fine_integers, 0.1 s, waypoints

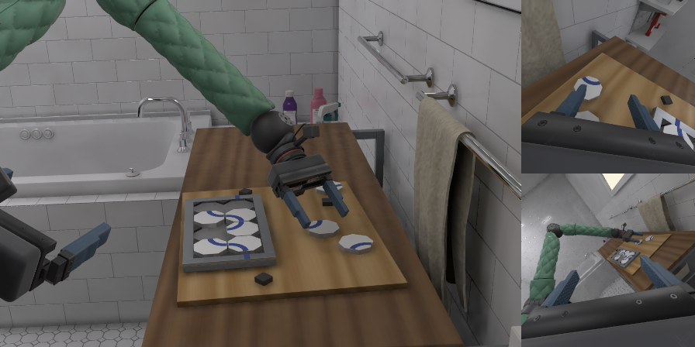R 629 -50 1150, 8 99 -10, 91 -12 -41, 110. L 843 482 912, 57 -61 -55, -73 -68 0, 75. Base. Camera 970 -573 1404, -21 91 -36, 98 21 -4
62903,-4961,115030,-15121,-8924,-9186,11000,84349,48154,91178,22693,-9936,12184,7506,0,0,0

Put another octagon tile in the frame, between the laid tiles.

62863,-4945,115068,-15102,-8925,-9200,11000,88406,48249,90512,22011,-10793,11805,7506,13,-16,-3
